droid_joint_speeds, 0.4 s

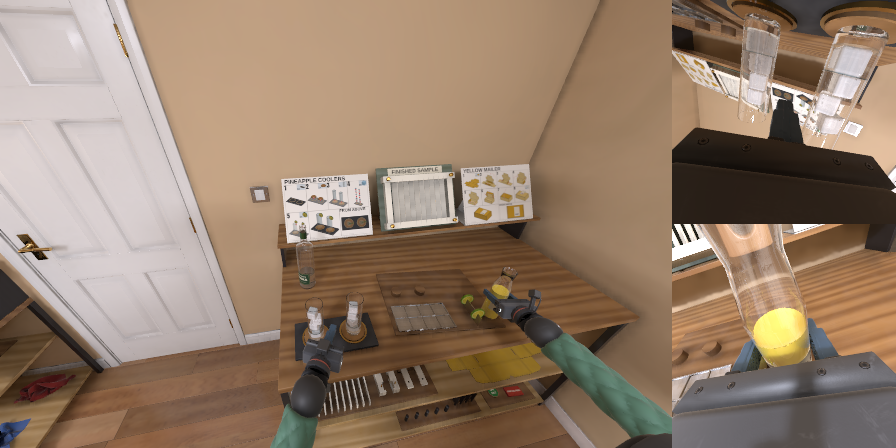R joints -33 47 24 106 10 -13 43, 596 -761 129, 95 -21 -25, -22 -98 0, 57. L joints -10 3 -34 119 -13 -27 9, 590 -118 125, 87 -48 -14, 48 88 1, 0. Torso joints 859. Base. Camera 143 -29 802, 84 -19 -51, -22 -97 0

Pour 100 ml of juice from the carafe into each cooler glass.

[-0.10, 0.17, 0.07, 0.23, -0.02, 0.03, 0.08, 0.67, 0.00, 0.00, 0.00, 0.00, 0.00, 0.00, 0.00, 1.00, 0.001, 0.000, 0.000, 0.000]
